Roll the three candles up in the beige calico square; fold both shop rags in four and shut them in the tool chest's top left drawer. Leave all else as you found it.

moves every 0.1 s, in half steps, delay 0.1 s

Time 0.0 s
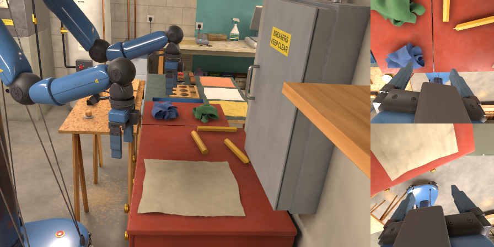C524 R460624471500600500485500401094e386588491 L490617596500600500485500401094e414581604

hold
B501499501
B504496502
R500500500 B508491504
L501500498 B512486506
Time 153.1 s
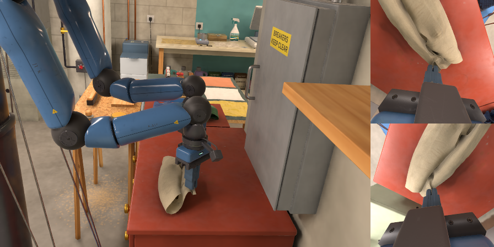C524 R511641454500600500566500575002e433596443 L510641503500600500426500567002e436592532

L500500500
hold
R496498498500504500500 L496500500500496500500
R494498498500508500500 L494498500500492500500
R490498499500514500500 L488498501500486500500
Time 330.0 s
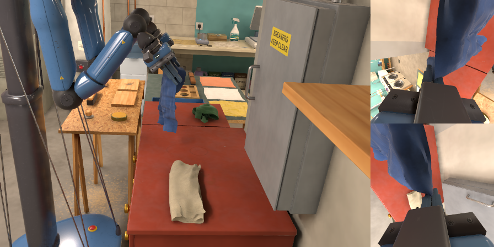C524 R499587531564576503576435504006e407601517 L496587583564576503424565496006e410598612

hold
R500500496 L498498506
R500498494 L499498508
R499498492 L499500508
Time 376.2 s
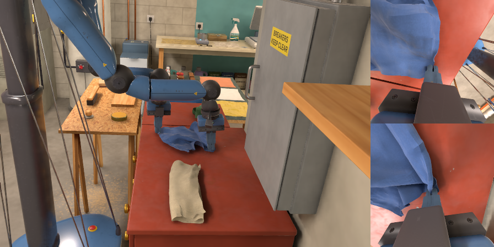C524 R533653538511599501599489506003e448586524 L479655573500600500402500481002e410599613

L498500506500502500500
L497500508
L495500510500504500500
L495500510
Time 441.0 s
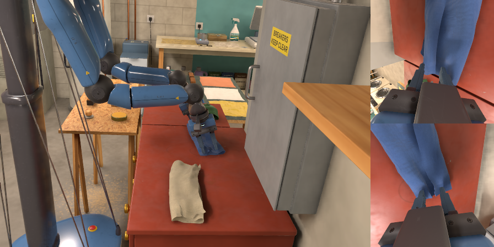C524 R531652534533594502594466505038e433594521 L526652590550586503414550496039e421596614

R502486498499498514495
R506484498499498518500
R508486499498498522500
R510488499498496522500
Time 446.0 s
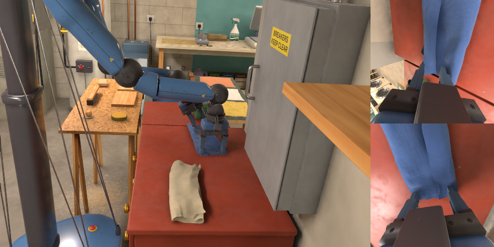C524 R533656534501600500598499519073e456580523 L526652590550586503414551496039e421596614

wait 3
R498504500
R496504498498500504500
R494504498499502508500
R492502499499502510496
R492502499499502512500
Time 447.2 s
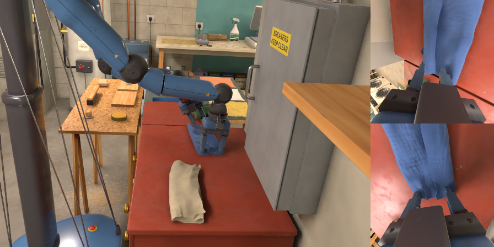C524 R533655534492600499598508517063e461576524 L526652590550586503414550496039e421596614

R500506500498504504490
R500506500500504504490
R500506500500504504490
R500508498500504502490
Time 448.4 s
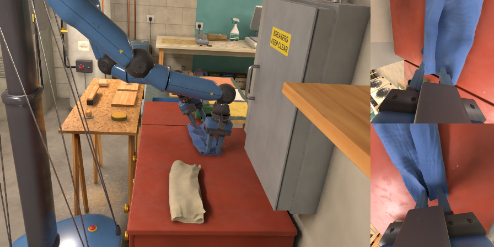C524 R534655534490599499599510513027e465572525 L526652590550586503414550496039e421596614

hold
R498506500
hold
R498506498500500502496
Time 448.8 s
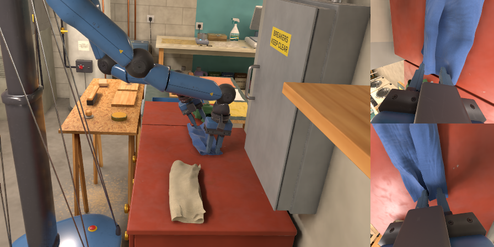C524 R534655534490599499599510513023e465571525 L526652590550586503414551496039e421596614

hold
R498506500500500502495
R500506500
R500504500500500500495
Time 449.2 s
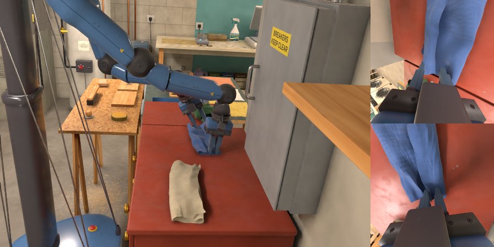C524 R534655534489599499599511513014e466571525 L526652590550586503414550496039e421596614

R500504500
R500504500500500500497
R500502500
R502502500
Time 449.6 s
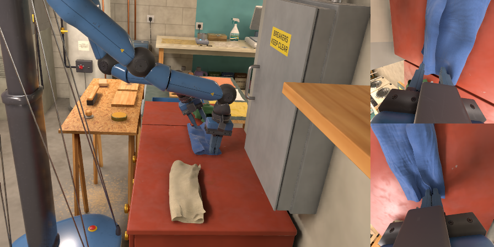C524 R535655534490599499599510513006e466570525 L526652590550586503414550496039e421596614

hold
R502502500500500498500
hold
R500502500
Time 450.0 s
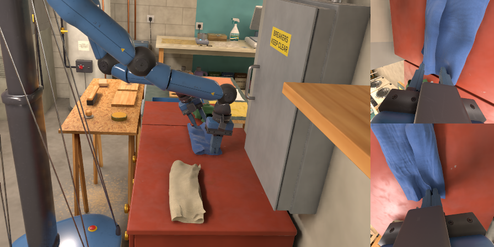C524 R535655535490600499599510513005e466570525 L526652590550586503414550496039e421596614

hold
hold
hold
R500500500
hold
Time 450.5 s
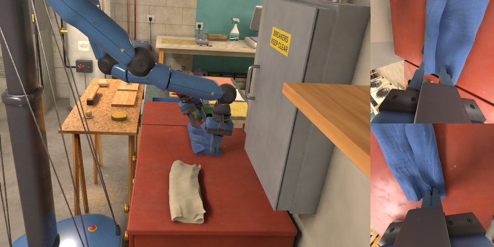C524 R535655535491600499599509513005e466570525 L526652590550586503414550496039e421596614

R500500500
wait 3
R500498500
R502496500502500498500
R502494500502502496495
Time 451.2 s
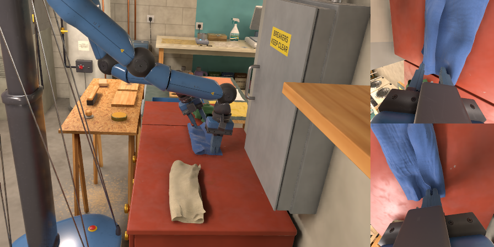C524 R535655535491600499599509513004e466571525 L526652590550586503414550496039e421596614

R504490500502502494500
R504488500501500492500
R506486500501500492500
R506486500499500492500
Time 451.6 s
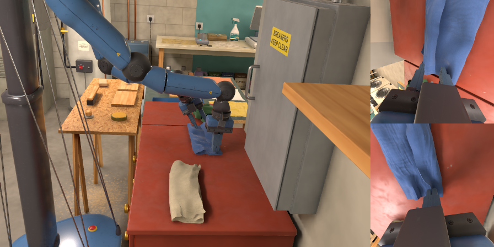C524 R536653535496600500599504512002e462575524 L526652590550586503414550496039e421596614

R508484499499502492500
R508486499501502492500
R508486499501502492500
R506488500499502492500
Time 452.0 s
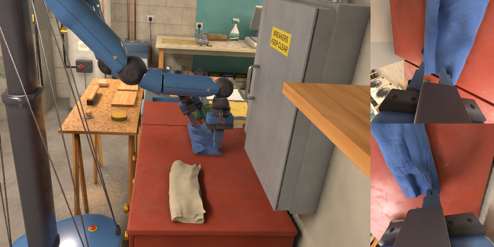C524 R538649534502600501599498511002e459578524 L526652590550586503414550496039e421596614

R506490502499500492500
R506492502
R504494500500500498500
hold
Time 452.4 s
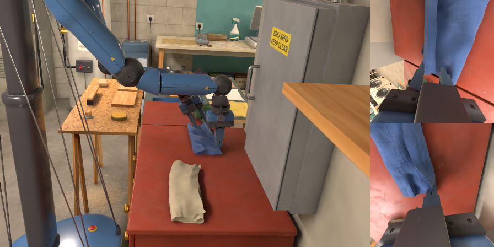C524 R540647535507600500599493511002e457579524 L526652590550586503414550496039e421596614

hold
hold
R500498500502500498500
R502494500502500496500
R506490500500502494500
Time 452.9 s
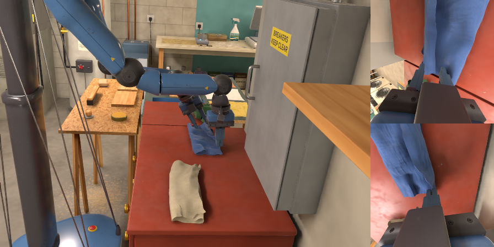C524 R540647535507600501599493511002e457580523 L526652590550586503414550496039e421596614

R508486499499502492500
R510484501501500490500
R512482499501500490500
R512480499501502490500
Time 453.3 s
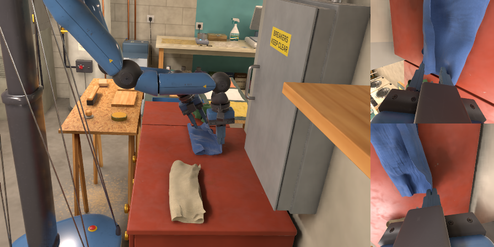C524 R541644535513599501599487510002e455581523 L526652590550586503414550496039e421596614

R512480499501502488500
R512482499499500488500
R512484499499500492500
R508490499502500494500
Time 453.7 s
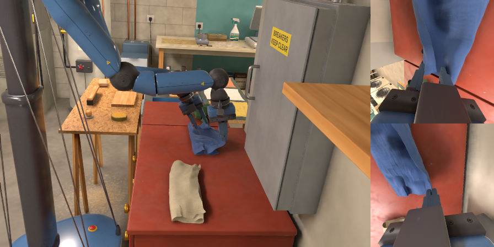C524 R544640534522598501597478509002e452583523 L526652590550586503414550496039e421596614

R504494500
R500496500500500498500
R500498500
hold
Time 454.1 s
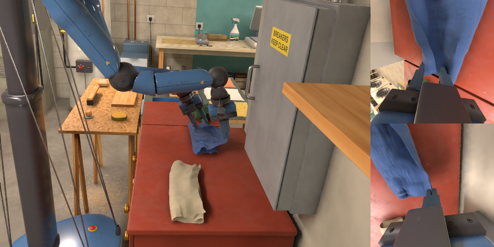C524 R545639534524597502597476509002e452583523 L526652590550586503414550496039e421596614

hold
hold
hold
L502498498500500496500
L504496498501500490500
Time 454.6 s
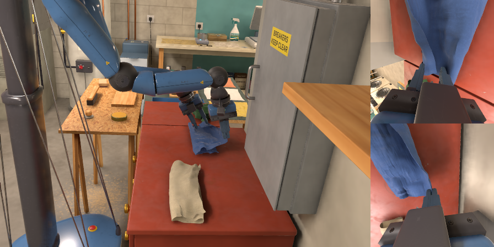C524 R545639534524597502597476509002e452583523 L526652590551586502414551496039e420596614

L504494496501500486500
L504494496501498486500
L504494496501498486500
L504496496499500490500
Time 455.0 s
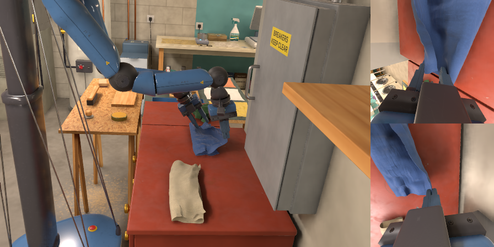C524 R545639534524597502597476509002e452583523 L527651590559581504419559495039e418597614

L502498498500500494500
hold
hold
hold
L500500500500500500461
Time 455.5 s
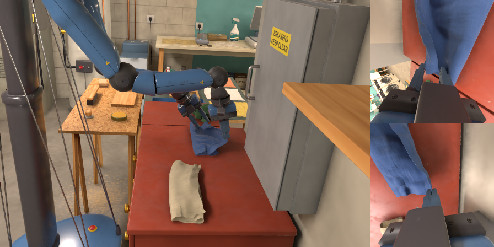C524 R545639534524597502597476509002e452583523 L527651589562578504422562495039e416597614

hold
hold
hold
hold
hold
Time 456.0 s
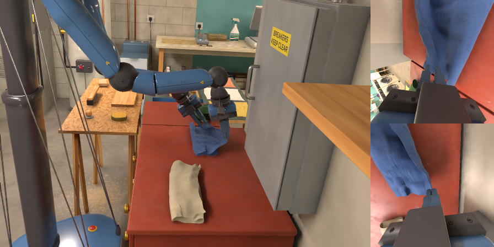C524 R545639534524597502597476509002e452583523 L528651589562578504422562495007e416597614

hold
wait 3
L498498500500500502510
L494494500499500508511
L492490501499500516500
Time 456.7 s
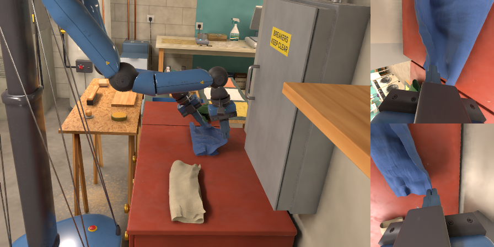C524 R545639534524597502597476509002e452583523 L527651589562579504422562495000e416597614

L490490499500500522521
L492490499498500526500
L492492499498500530510
L496496500498500534500
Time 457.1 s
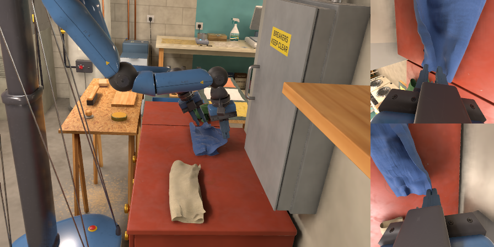C524 R545639534524597502597476509002e452583523 L525649589549587503413549494021e421596613

L498498500498500534505
L500496500498500530500
L498496500498500524500
L498496500499500518500
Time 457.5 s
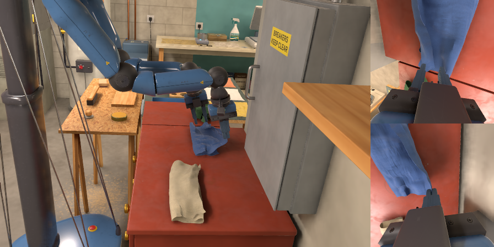C524 R545639534524597502597476509002e452583523 L525648589524597501403524494034e435589611

L498498500501500512500
L500498500
L498500500500500500503
hold
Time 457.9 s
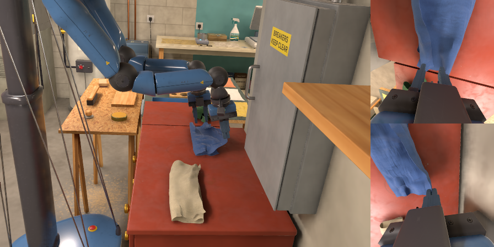C524 R545639534524597502597476509002e452583523 L525648589517599501402517494034e438587610

hold
hold
hold
hold
L500498496500500498500
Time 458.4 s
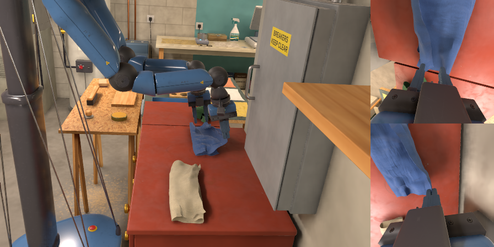C524 R545639534524597502597476509002e452583523 L525648589517598501402517494037e438588610

L499496492500500494500
L499494486501500486500
L499492482501500480503
L500490476502500476500
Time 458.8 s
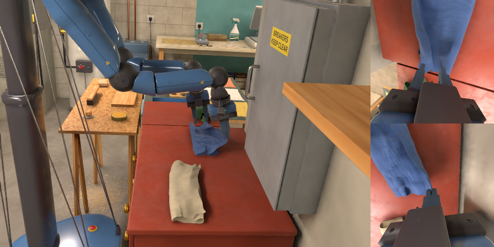C524 R545639534524597502597476509002e452583523 L525647587525597502403525494037e435589610

L500490472502500472505
L500490472502500470500
L500490472502500472500
L500492470500500472500
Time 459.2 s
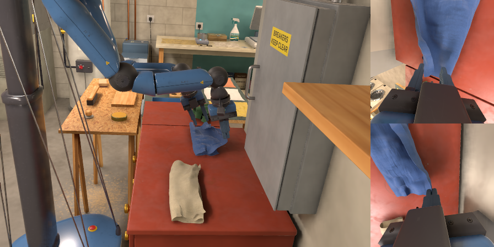C524 R545639534524597502597476509002e452583523 L525645581544590503411544495042e426593610

L502492470500500472503
L502494474502500474500
L500494478502502478500
L499496484501502484500
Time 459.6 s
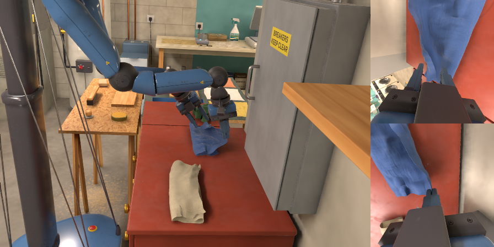C524 R545639534524597502597476509002e452583523 L525643574563578504422563496045e418596609

L499498490499500490500
hold
L500498500500500498500
hold
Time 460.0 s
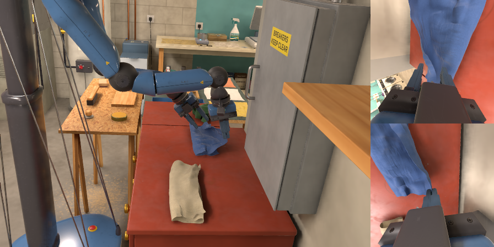C524 R545639534524597502597476509002e452583523 L525643573566575503425566496045e416597609

L500500500
hold
L502498498
L504500496
L507500491500500498500
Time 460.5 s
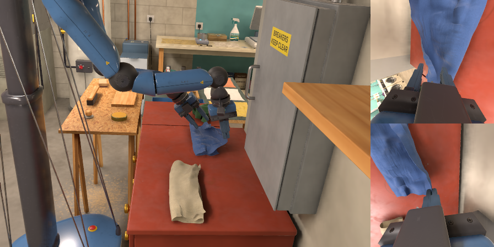C524 R545639534524597502597476509002e452583523 L525643572567575504426567496045e417597609

L509502489
L511502485500500498500
L513500483500500498500
L515500485500500498500
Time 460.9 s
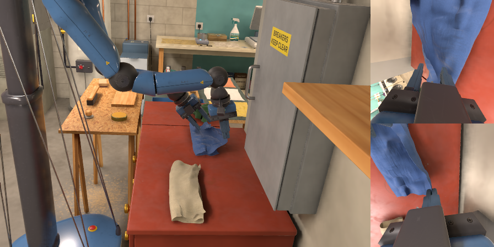C524 R545639534524597502597476509002e452583523 L528643570568574504427568496045e419596608

L515502487502500496500
L517502491
L520500495500500498500
L518502503500500498500
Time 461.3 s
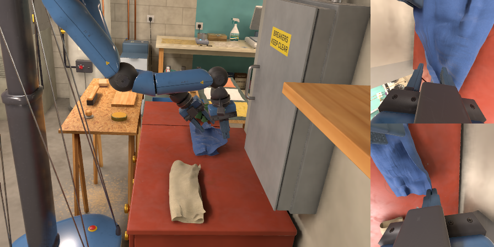C524 R545639534524597502597476509002e452583523 L532644567569572504428569496045e422594605

L517502507
L513502511500500498500
L509502513
L503504518
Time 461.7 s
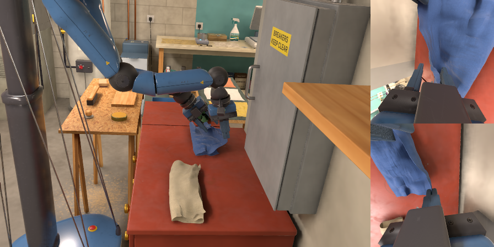C524 R545639534524597502597476509002e452583523 L535644569570571504429570496045e424593605

L500506522
L498506522
L498504522
L498504522
